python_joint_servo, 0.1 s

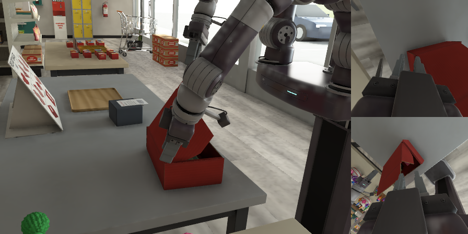R joints 2 -4 22 122 34 27 2, 394 -146 287, 28 24 -93, -50 -79 -36, 28. L joints 9 33 42 66 42 39 -60, 544 174 134, 19 -40 -90, -33 -89 32, 28. Torso joints 759. Base. Camera 716 832 472, -26 -90 -34, -96 26 4
right.servo_j([0.043, -0.069, 0.382, 2.137, 0.593, 0.478, 0.043])
right.gripper.move(0.028)
left.servo_j([0.165, 0.575, 0.735, 1.147, 0.732, 0.685, -1.046])
left.gripper.move(0.028)
torso.move(0.759)
base.move(0.000, 0.000, 0.000)

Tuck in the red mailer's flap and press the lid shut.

right.servo_j([-0.125, -0.032, 0.305, 2.128, 0.331, 0.476, 0.274])
left.servo_j([0.077, 0.617, 0.704, 1.089, 0.599, 0.687, -1.154])
